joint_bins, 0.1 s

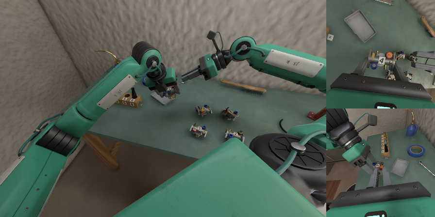R joints 71 99 -61 128 -54 46 -29, 462 -345 221, 49 67 -56, 78 -63 -7, 13. L joints 73 -13 -62 87 -113 92 54, 473 -281 156, 3 -46 -89, -58 -73 36, 69. Torso joints 560. Camera 123 -44 501, 59 -34 -73, -50 -86 0

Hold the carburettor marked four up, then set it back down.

128 128 128 128 128 128 128 29 128 128 128 128 128 128 128 138 128
